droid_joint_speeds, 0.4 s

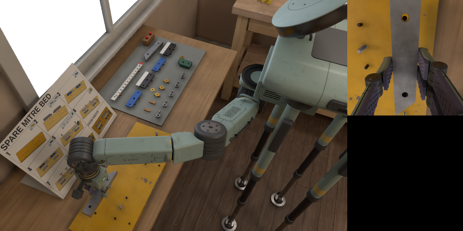R joints -83 109 100 55 69 93 -61, 600 539 97, 0 0 -100, 100 1 0, 32. Torso joints 595. Base. Camera 221 795 1007, 24 -57 -79, -92 -40 1

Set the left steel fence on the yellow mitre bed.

[-0.04, -0.03, 0.01, 0.10, 0.01, -0.06, -0.05, 1.00, 0.000, 0.000, 0.000, 0.000]
